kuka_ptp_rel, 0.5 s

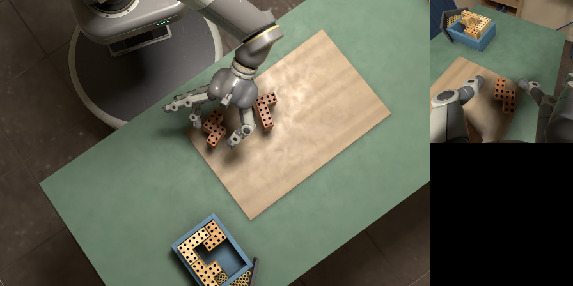R joints -14 20 34 131 133 -76 77, 475 126 125, 49 -54 -68, -75 -67 -1, 72, tips 0 -49 176, 30 125 157, 0 46 178, -30 123 159. Torso joints 660. Base. Camera 675 68 1355, -14 4 -99, 33 94 -1

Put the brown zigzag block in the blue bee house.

PTP_REL {A1 -2.44, A2 1.20, A3 -0.21, A4 -0.70, A5 4.15, A6 -2.61, A7 3.76}
GRIP(72.1)
